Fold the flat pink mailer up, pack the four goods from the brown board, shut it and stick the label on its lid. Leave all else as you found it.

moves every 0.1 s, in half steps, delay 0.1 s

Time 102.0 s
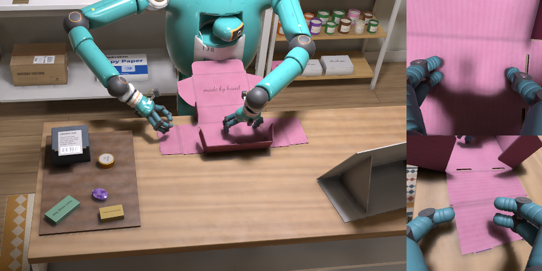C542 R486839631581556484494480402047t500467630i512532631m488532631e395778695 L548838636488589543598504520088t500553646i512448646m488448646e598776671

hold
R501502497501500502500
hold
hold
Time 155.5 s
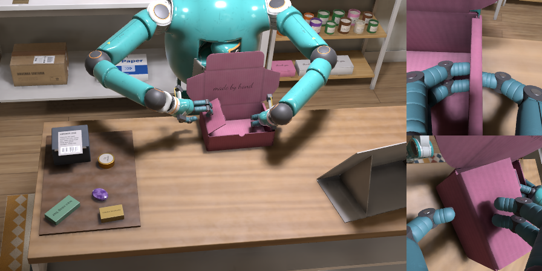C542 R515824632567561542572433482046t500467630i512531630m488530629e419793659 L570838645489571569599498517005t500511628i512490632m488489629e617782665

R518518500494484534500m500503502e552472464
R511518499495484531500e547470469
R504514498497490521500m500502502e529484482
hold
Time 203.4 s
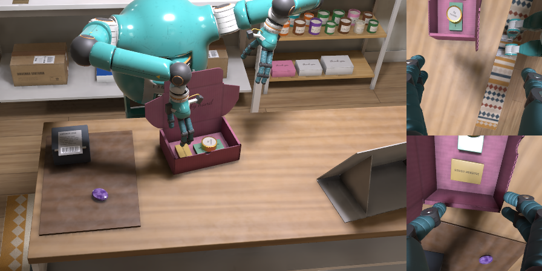C542 R488811591500600500556500417078t500452645i512547647m488546647e413746611 L552776641467594488465500594126t500575645i512426647m488426647e606746710

R424502452501442502500e445520500
R428500452501434502500e453516503
R430500451500432500500
R430500451500430500500
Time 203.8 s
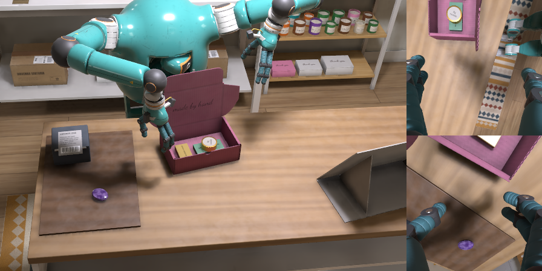C542 R473811582500600500582500442078t500452645i512547647m488546647e404749611 L552777641467594488465500594126t500575645i512426647m488426647e606746710

R428500452500430500500
R425508449501432502500
R421514445501432502500e464516508
R417520442498432501500e466516507
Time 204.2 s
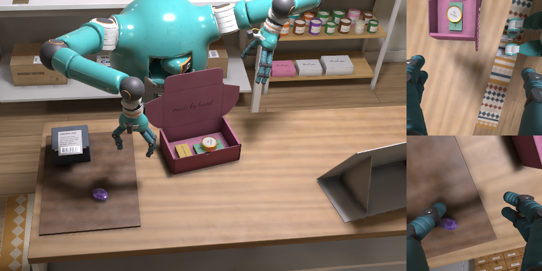C542 R455812570500600501600500495078t500452645i512547647m488546647e393754613 L552776642467594488465500594126t500575645i512426647m488426647e606747710

R414522441498430501500e469520506
R413526442500430500500e475522503
R419524446500436500500
R451512466500460500500
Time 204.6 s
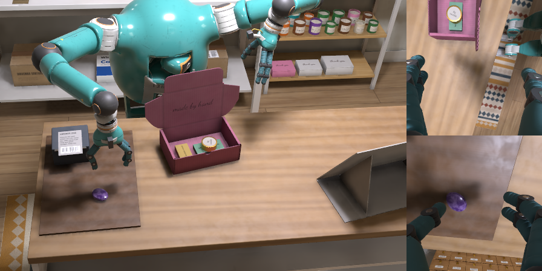C542 R437817557500600501590499544078t500452645i512547647m488546647e387759614 L552776641467594488465500594126t500575645i512426647m488426647e606746710

R483506488
hold
hold
R500516491498486501500t500505500i500496500m500496500
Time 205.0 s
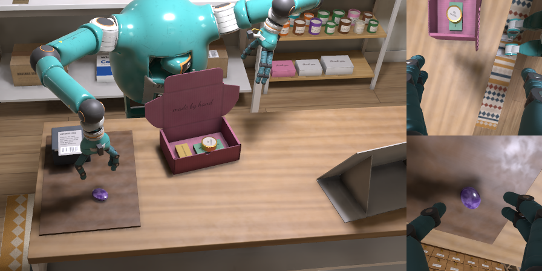C542 R433818554500600501584500554078t500452645i512547647m488546647e387759614 L553777642467594488465500594126t500575645i512426647m488426647e606746710

R502532481500472500500t500506500m500495500
R505538478500466500500t500505500i500496500
R505538478500466500500t500505500i500495500m500495500
R503544483500472500500t500504500m500495500
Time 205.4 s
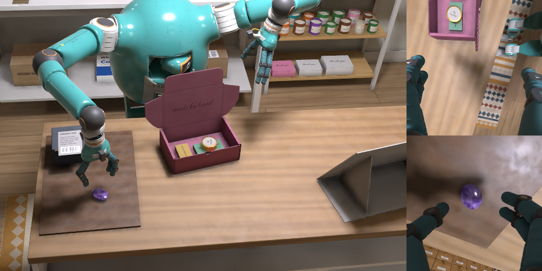C542 R433824551500600500572500569069t500457645i512544647m488542647e390764611 L552777641467594488465500594126t500575645i512426647m488426647e606746710

R501552488500480500500t500505500i500495500m500495500
R501556493t500505500i500495500m500495500
R501552497t500505500i500495500m500495500e503516496
R500532500t500505500i500495500m500495500
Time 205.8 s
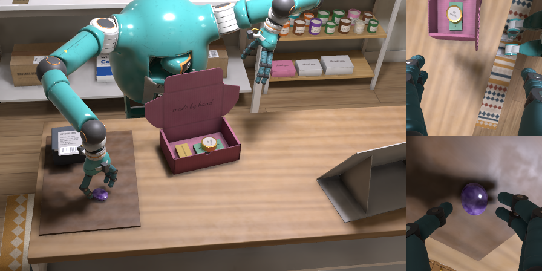C542 R434835548500600501563500578057t500463645i512538647m488537647e392769610 L552777641467594488465500594126t500575645i512426647m488426647e606746710

R500510500t500505500i500495500m500495500
Rt500505500i500495500m500495500
Rt500505500i500495500m500495500
Rt500505500i500494500m500495500
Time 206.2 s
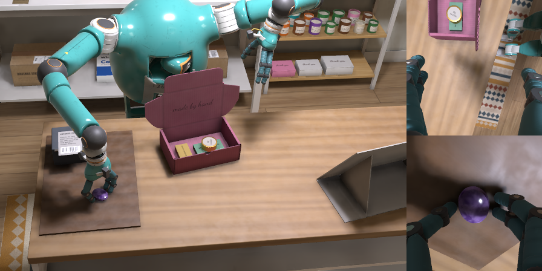C542 R434838549500600501563500578046t500469646i512533647m488531647e392769610 L552776642467594488465500594126t500575645i512426647m488426647e606746710

Rt500505500i500494500m500495500
Rt500505500i500494500m500495500
Rt500499500i500494500m500499500
Rt500502499i500499499
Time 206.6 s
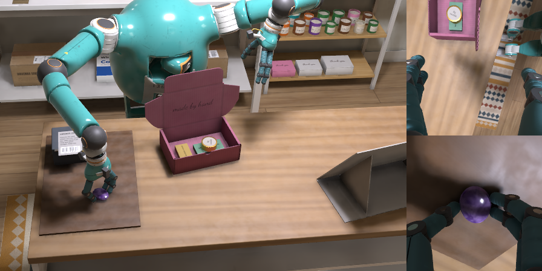C542 R434837549500600501563499578040t500472646i512529647m488529647e392769610 L553777642467594488465500594126t500575645i512426647m488426647e606746710

Rt500506498i500496499m500495499
Rt500511497i500494498m500492498
Rt500512497i500491498m500490498
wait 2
R500466500
R504432505500504500500
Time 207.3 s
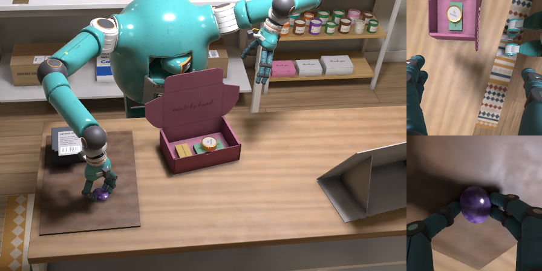C542 R434837549500600501563500577037t500474645i512528647m488528647e392768610 L553777642467594488465500594126t500575645i512426647m488426647e606746710

R519424517498518501500
R532442529500532500500
R538450533500538500500
R538454533500538500500e506468504
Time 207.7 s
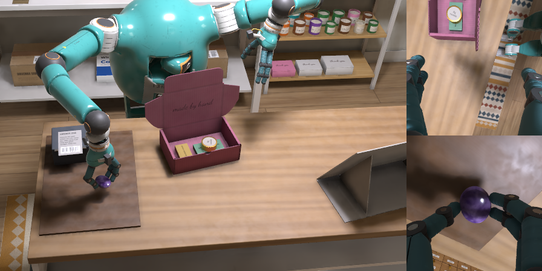C542 R438823553500600500575500566037t500474645i512528647m488528647e391762611 L552776642467594488465500594126t500575645i512426647m488426647e606746710

R535468532500538500500
R533484531500538500500
R532494529502538499500
R532496529502538499500
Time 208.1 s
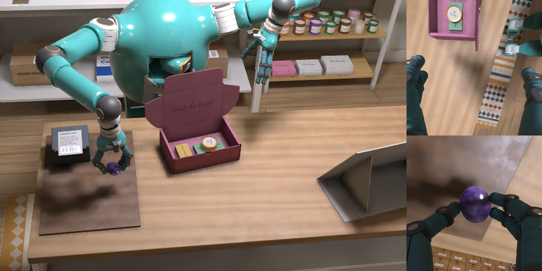C542 R446817560500600500590500543037t500474645i512528647m488528647e392758612 L552777642467594488465500594126t500575645i512426647m488426647e606746710

R532498529500538500500
R532498529500538500500
R531498527500538500500
R531498527500538500500e510486502
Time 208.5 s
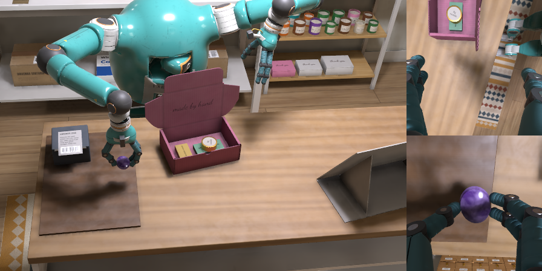C542 R452817566500600500599500516037t500474645i512528647m488528647e393757612 L552776641467594488465500594126t500575645i512426647m488426647e606746710

R531498527500538500500
R530498530500538500500
R532498529499538498500
R531496527499538498500
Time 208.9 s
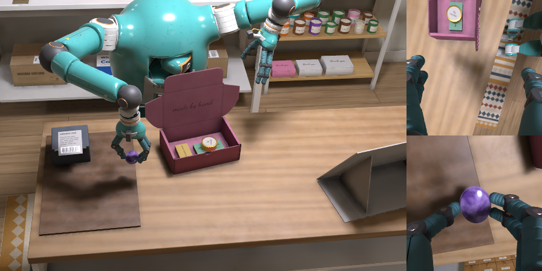C542 R459816572500600500599500488037t500474645i512528647m488528647e395754612 L552777641467594488465500594126t500575645i512426647m488426647e606747710

R531496527502540499500
R532498529502540499500
R531498527500538500500
R529498528500538500500e518484500
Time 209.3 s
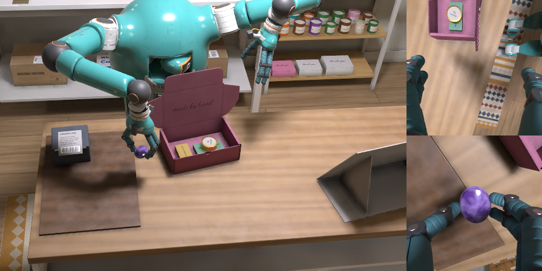C542 R466816578500600501592500460037t500474645i512528647m488528647e399753611 L552777641467594488465500594126t500575645i512426647m488426647e606747710

R529498528500538500500
R532496529500538500500
R532498529500538500500
R531498527500538500500
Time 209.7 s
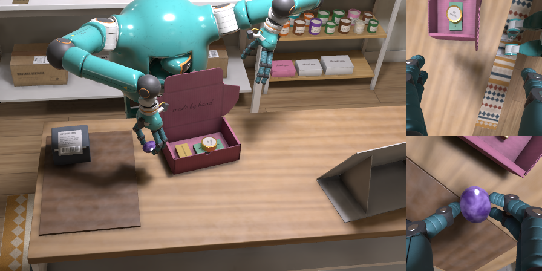C542 R472815584500600500577500436037t500474645i512528647m488528647e403750611 L552777641467594488465500594126t500575645i512426647m488426647e606747710

R533498528500538500500
R540498532499538498500
R557502537499538498500e547486497
R573506543500538500500e561486498
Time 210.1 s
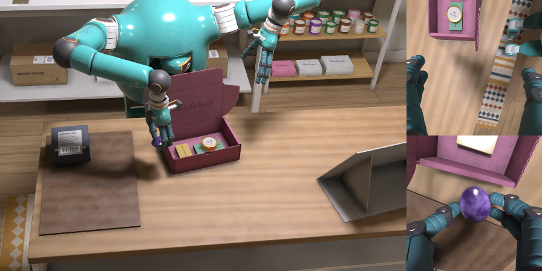C542 R480815591501600500556500417037t500474645i512528647m488528647e409748611 L552777641468594488465500594126t500575645i512426647m488426647e606746710

R581518544500532500500e573494496
R574534538500524500500
R550558525500514500500
R526576512
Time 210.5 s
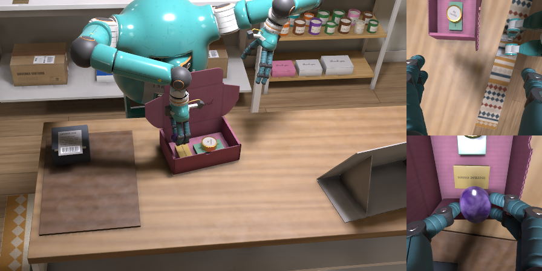C542 R496820600500600500537500407037t500474645i512528647m488528647e423749609 L553777642467594488465500594126t500575645i512426647m488426647e606746710

R509572505
R504552503
R500528500499500498500
hold
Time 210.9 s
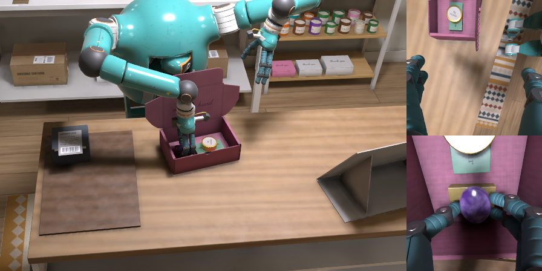C542 R498834601500600500536500407037t500474645i512528646m488528647e426755608 L552777641468594488465500594126t500575645i512426647m488426647e606746710

hold
hold
Rt500508498i500494499m500493498 Lt500495500i500504500m500504500
R500502500t500503500i500498500m500498500 Lt500487500i500512500m500512500
R499500498t500499500i500501500m500501500e505494502 Lm500512500
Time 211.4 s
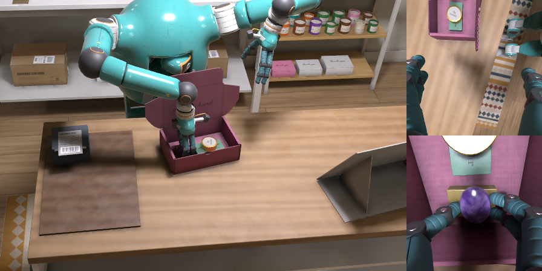C542 R498834601501600500536500407037t500473645i512528646m488528646e426755608 L552777642467594488465500594126t500572646i512429647m488429647e606746710

R499498498t500498500i500502500m500502500 Lt500490499i500510499m500511499
Rt500497500i500503500m500503500 Lt500493500i500510500m500511500
R500490500t500496500i500504500m500504500 Lt500494500i500511500m500511500
R500456500t500490500i500509500m500509500 Lt500495500i500511500m500512500
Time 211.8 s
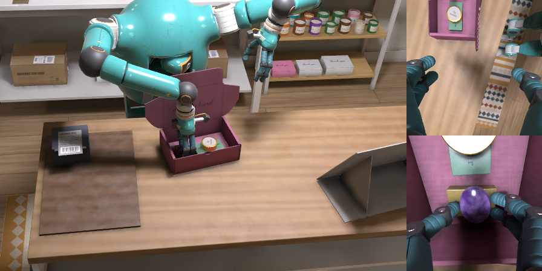C542 R498834601500600500536500407043t500471645i512530647m488530647e426754608 L553777641467594488465500594098t500559645i512443647m488444647e606746710

R499418498i500507500m500507500 Lt500494500i500511500m500512500
R498398490 Lt500493500i500511500m500512500
R491396482e490458516 Lt500492500i500511500m500505500
R473402475503498496500e468458517 Lt500491500i500505500m500505500
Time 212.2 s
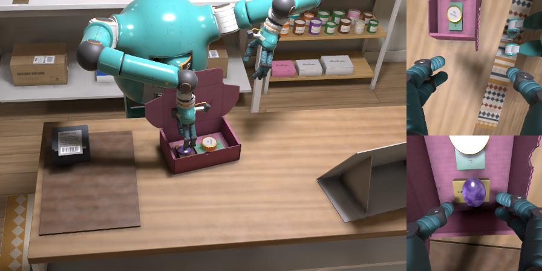C542 R498816599501600500536500407059t500462645i512537647m488537647e423746611 L552776642467594488465500594077t500552646i512456647m488458647e606746710

R453408476504496494500 Lt500491500i500504500m500503500
R440412476505496491500 Lt500491500m500503500
R434414478505496487500 L497500499t500499500i500505500m500504500
R427424491507496481500 L487510495t500498500i500501500m500501500
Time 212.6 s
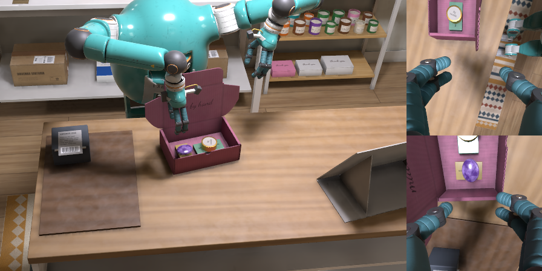C542 R488796594506600502538500408059t500461645i512537647m488538647e409741614 L552777641467594488465500594063t500541646i512461647m488461647e606746710

R420434509511496477500 L473520491t500496500i500503500m500503500
R412446524513496472500e382508536 L466524490t500489499i500507499m500507499
R416458538514498469500e380514546 L465524488t500498500i500499500m500499500
R450490562509498478500e411514540 L465524488
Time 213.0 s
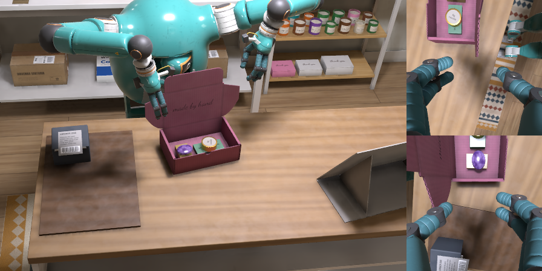C542 R470783597525596510541499409059t500461645i512537647m488538647e385742622 L547781640468594488465500594052t500535645i512466647m488466646e605746706

R490524576505500491500 L469524490
R508524554 L484514494m500498500
R505510520
hold
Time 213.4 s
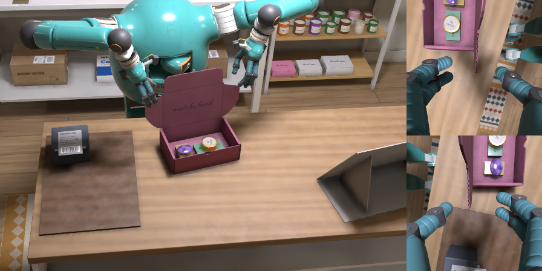C542 R467785609532594513541499409059t500461645i512537647m488538647e378744625 L542784638468594488465500594059t500538646i512463647m488462647e604746703

hold
L500500500
R503502501t500504500i500496500m500496500 L500504500t500496500i500504500m500504500
R505514502t500505500i500495500m500495500 L495514498t500495500i500505500m500505500
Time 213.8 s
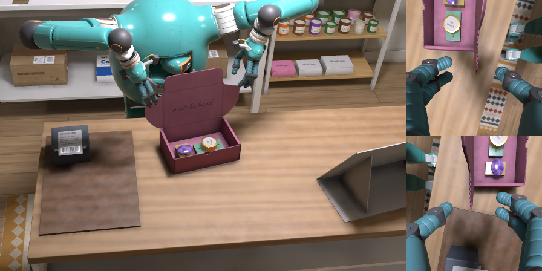C542 R467785609532594513541499409059t500461645i512537647m488538647e379744625 L542784638468594488465500594059t500538646i512462647m488462647e604746703

R509526505t500505500i500495500m500495500 L491526495t500495500i500505500m500505500
R512532506t500505500i500495500m500495500 L488534494t500495500i500505500m500505500
R512532506t500505500i500495500m500495500 L489534496t500495500i500506500m500505500
R512532506t500505500i500495500m500495500 L489534496t500495500i500506500m500505500
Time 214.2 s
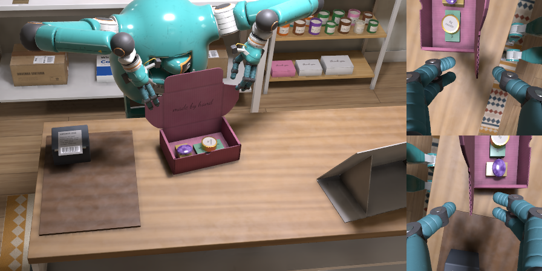C542 R469790610532594513541499409048t500467646i512532647m488532647e379745624 L540790637468594488465500594047t500532646i512468647m488468647e605747701

R510530506t500505500i500495500m500495500 L489532496t500495500i500506500m500505500
R506520504t500505500i500495500m500495500 L492520497t500495500i500506500m500505500
R503510501t500505500i500495500m500495500 L497508499t500495500i500506500m500505500
R500502500t500505500i500495500m500495500 L500502500t500495500i500506500m500505500
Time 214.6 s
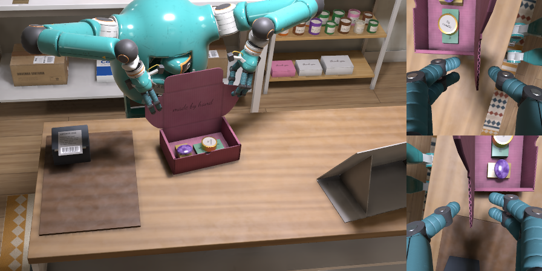C542 R471796611532594513541499409036t500473646i512526647m488526647e380747623 L538795636468594488465500594035t500526646i512475647m488474647e605748700

R500500500500498500500t500505500i500495500m500495500 L500500500500502500500t500495500i500506500m500505500
R502500495500486500500t500505500i500495500m500495500 L500500496498516501500t500495500i500506500m500505500
R505500491499470498500t500505500i500495500m500495500 L501500488497530499500t500495500i500506500m500505500
R508500489496464497500t500505500i500495500m500495500e519500489 L502500486497538499500t500495500i500506500m500505500
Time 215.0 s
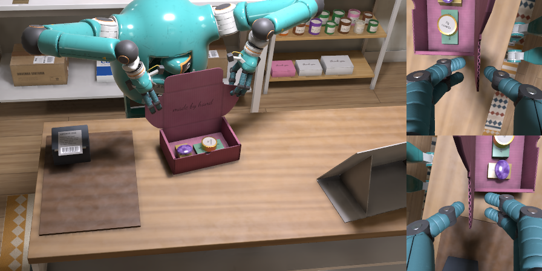C542 R471796610531594515547499412024t500479646i512520647m488521647e381747621 L538796636467594490472501596023t500520646i512482647m488479647e604749698

R508500489496462497500t500505500i500495500m500495500 L502500486496538500500t500495500i500506500m500505500
R508500489496462497500t500505500i500495500m500495500 L501500488496538500500t500495500i500506500m500505500
R508500489497464499500t500505500i500495500m500495500 L500500487496538500500t500494500i500506500m500505500e492498479
R509500491496464497500t500499500i500495500m500495500 L500502487495538498500t500494500i500506500m500505500
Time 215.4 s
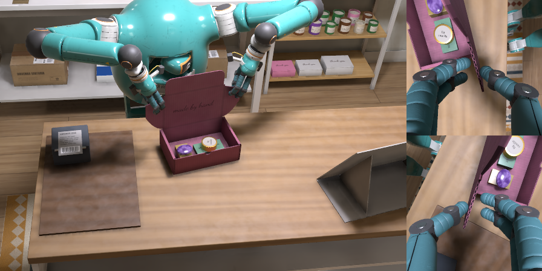C542 R473796608528594521570496428013t500484646i512515647m488515647e386748618 L538795633465594497500503600011t500515646i512489647m488485647e603750693

R510500493496464495500i500495500m500494500 L498500487493538499500t500499500i500502500m500505500
R510500493493464495500t500498500i500494500m500494500 L497500488493538499500t500500499i500501499m500505500
R511500495493464495500i500499500m500494500 L494502487491536500500m500506500
R511500495493464495500t500503499i500499499m500499499 L494502487489536501500m500506500
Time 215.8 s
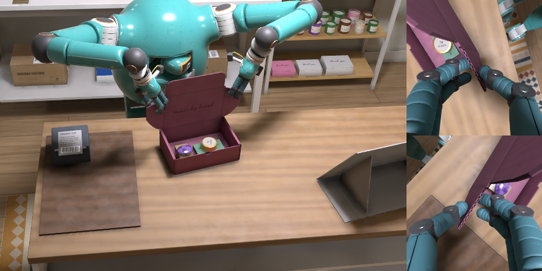C542 R475796607524594524586491450011t500482646i512510647m488509647e390750616 L538795631465594502528508596009t500516647i512490648m488490647e602751689

R511502495492464493500t500509497i500495498m500496498e516502492 L494500487489538501500t500494498i500504498m500502499
R513502496492464493500t500515494i500489496m500493496e519498493 L494500487488538499500t500487495i500509497m500505497
R513500496494464492500t500519492i500486494m500490495 L492500488488536499500t500481492i500513495m500508495
R514500498495464494500 L490500489490538502500t500480491i500514494m500508495
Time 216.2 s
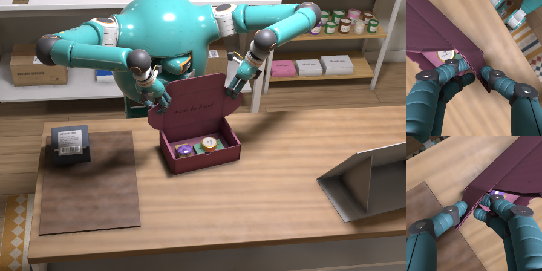C542 R477796606522594526595484475005t500484645i512509646m488503644e393751614 L537796628466594504553515584005t500515646i512490647m488496645e600752685

R514500498497464493500 L490500489493538503500t500484493i500514494m500506497
R515500499497462493500i500488495 L490500489493538503500i500514494
R513500500498462492500 L489500490491538504500e491504480
R513500500498464492500m500496498 L489500490491538504500e489500481
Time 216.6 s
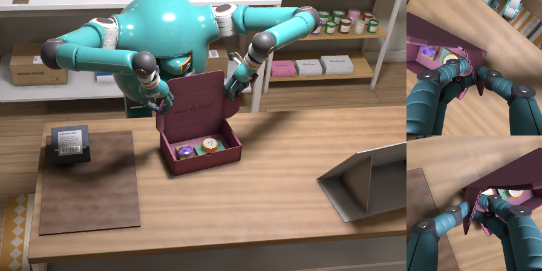C542 R479796605520594529598479502000t500487644i512507646m488500643e398753612 L536796626466594509573521565000t500511645i512492646m488499643e598753680

R515500499498464492500t500513495 L489502490493538503500
R515502499500464491500 L489502490494538505500
R516502501502464490500 L489502490497538508500i500512495m500506497
R516502501503462492500i500491496m500494497 L489504492497538508500
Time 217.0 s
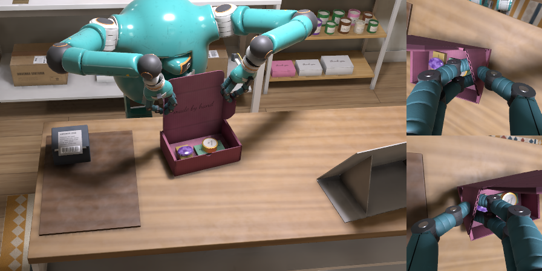C542 R482796605517593533592473527000t500488644i512506645m488501643e403755609 L534796624466593514587526541000t500511645i512493646m488498644e596755675

R515504499504464494500e531506492 L491504491497536508500
R514508493507474492500m500492496 L496508487501528511500
R514510487514482491500 L500512482505518515500
R514512482516486492500 L501514479508514516500t500487494i500511495m500508496
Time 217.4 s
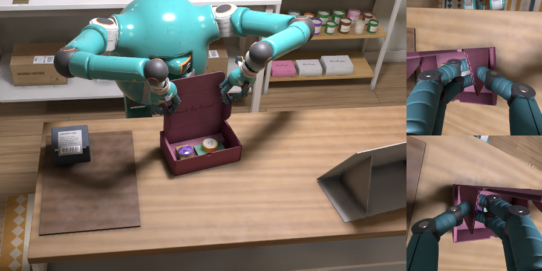C542 R484796604514591539583468545000t500488644i512505645m488502644e407757608 L533796622464591521592532521000t500511645i512493646m488498644e594757671

R514514482516488492500 L503514479508512516500
R511518481516494492500t500512495i500493497m500490495 L506516480508506516500
R510520480519502493500 L506520480509498518500
R509522478521506492500 L510522480509494518500t500488495m500510495
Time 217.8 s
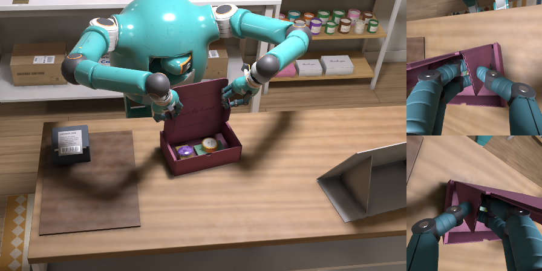C542 R486798600515584552577456547000t500488644i512506645m488503644e414763606 L533798617454584529589543516000t500511644i512493646m488497644e591764666

R509524478521508492500 L510524480510494517500
R508526480520508495500t500510496m500488494 L508526480512492516500
R507528481520510499500 L509526482513490514500t500489496i500512495m500512494
R506528484519510502500i500491496m500487492 L510528484515490513500
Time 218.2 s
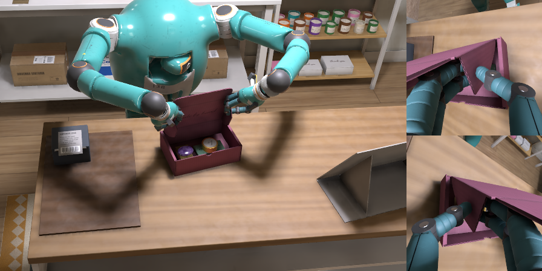C542 R488802595522574563577447536000t500489643i512506646m488503645e418769605 L535802613442574533582553524000t500510644i512492646m488496645e591769664

R506530484519510502500 L508528485516490510500
R506530484519512502500 L507528483518488509500t500491496m500513492e490520487
R504528485517512503500t500508497m500485491 L508528485516490510500e490518487
R503520492510506502500 L505520491510494506500
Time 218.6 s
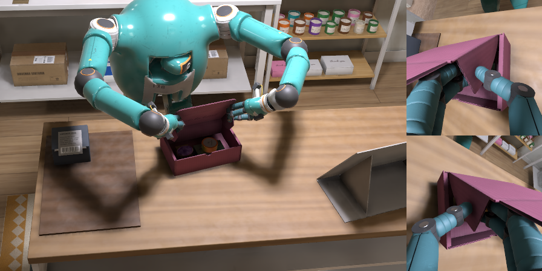C542 R489806592525565572580444522000t500490643i512507646m488504645e423775604 L537806609434565537575555536000t500509644i512492647m488496645e588774661

R501512497 L501510497503496501500
hold
Lt500492497i500513494m500515491
Rt500505498i500493497m500488493
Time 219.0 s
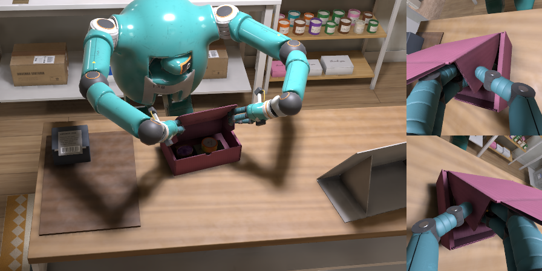C542 R489808591526563574581444519000t500490643i512507646m488504645e425775604 L538807609432563538573556539000t500509643i512492647m488496645e588774660

R500506500t500502500i500498499m500496498
Rt500499500i500501500m500501500
R497504499t500498500i500502500m500502500
R497502499t500496500i500503500m500503500
R497500499t500496500i500503500m500504500
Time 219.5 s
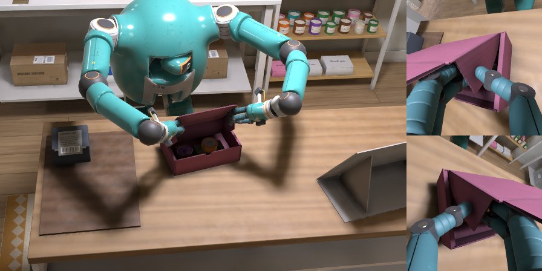C542 R489808591526563573581444519004t500487643i512510646m488506645e424775604 L538807609432563538573556539000t500510643i512492647m488496645e588774660

R496496497497504499500t500485502i500516500m500516501
R497484488492514502500t500473501i500528499m500524501 Lt500493498m500516490
R496470478487524500500t500473501i500529498m500522501
R486460467488524494500t500489501i500523498e458470505
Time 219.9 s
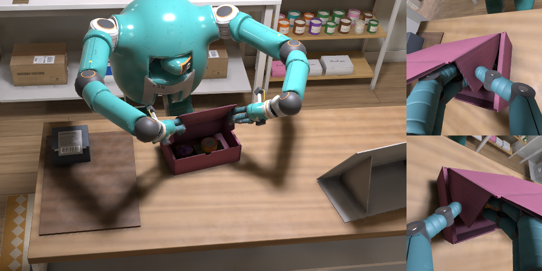C542 R488805588532567567583446515048t500464645i512532646m488527646e419773604 L538807609432563538573556539000t500510644i512492647m488496645e588774661

R472460460494522487500t500501501i500515499e459478502
R452466461497516484500i500508499e446488508
R436472468495512485500t500504500i500501500
R448462489484506494500i500496501
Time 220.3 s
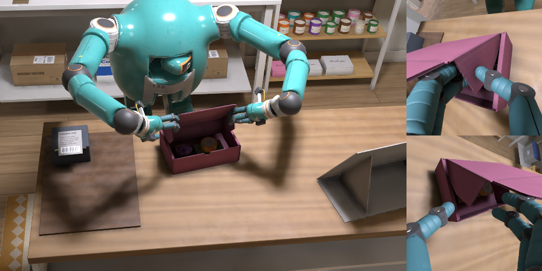C542 R479797580547566559578438507057t500465646i512545644m488533646e408769605 L538807609432563538573556539000t500510644i512492647m488496645e588774661

R468454511474502506500i500490502 L500506500
R480450523468500511500i500490502
R485452525465502510500i500492501
R508454525465502510500
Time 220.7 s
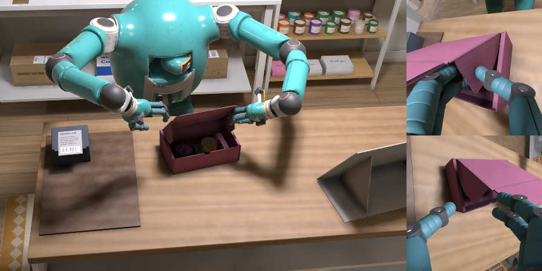C542 R474787583544579542581445519051t500466645i512535646m488533646e397761610 L538807609432563538573556539000t500510644i512492647m488496645e588774660

R534454526468500511500e504450513 Le503502501
R558460528472500511500
R570468526476500509500
R583484525485500505500
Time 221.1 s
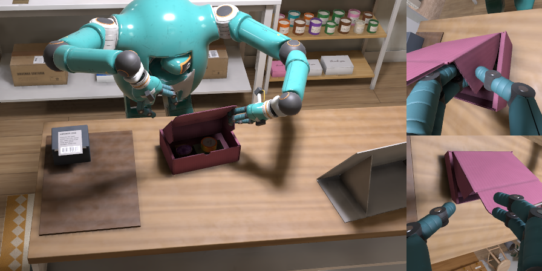C542 R484779589537590523585457529051t500466645i512534647m488533646e401751611 L538807609432563538573556539000t500510644i512492647m488496645e588774660

R592496525e569484491
R595504523e570492493
R591506519e572492497
R572514508
